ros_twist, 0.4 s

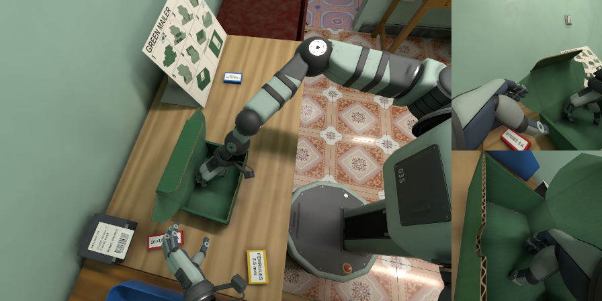R 588 -2 814, 1 1 -100, 81 58 1, 50, tips 12 6 104, 17 69 105, 3 69 105, -11 71 103. L 585 180 968, 13 -73 -67, -90 20 -39, 70, tips 12 2 105, 18 -81 105, 4 -80 105, -10 -81 102. Base. Camera 460 173 1510, 14 -38 -92, -98 -20 -7

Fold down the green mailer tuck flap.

right_twist: {linear: {x: -0.011, y: -0.002, z: 0.019}, angular: {x: 0.00, y: -0.01, z: -0.12}}
right_gripper: {position: 0.048}
right_thumb: {thumb_x: 0.000, thumb_y: 0.000, thumb_z: 0.000}
right_index: {index_x: 0.000, index_y: 0.000, index_z: 0.000}
right_middle: {middle_x: 0.000, middle_y: 0.000, middle_z: 0.000}
right_ring: {ring_x: 0.000, ring_y: 0.000, ring_z: 0.000}
left_twist: {linear: {x: 0.061, y: 0.073, z: -0.084}, angular: {x: -0.05, y: 0.61, z: -0.02}}
left_gripper: {position: 0.070}
left_thumb: {thumb_x: 0.000, thumb_y: 0.000, thumb_z: 0.000}
left_index: {index_x: 0.000, index_y: 0.000, index_z: 0.000}
left_middle: {middle_x: 0.000, middle_y: 0.000, middle_z: 0.000}
left_ring: {ring_x: 0.000, ring_y: 0.000, ring_z: 0.000}
cmd_vel: {linear: {x: 0.000, y: 0.000}, angular: {z: 0.000}}
